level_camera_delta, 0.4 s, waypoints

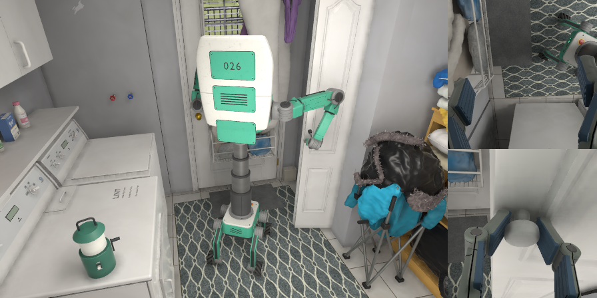R 612 995 1912, 10 38 92, 99 1 -12, 27. L 157 663 2192, 20 98 7, 34 0 -94, 98. Base. Camera 998, -2 48 88, 100 4 0

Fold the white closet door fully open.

R502501497500500500474 L502499496500500500499 B500499499
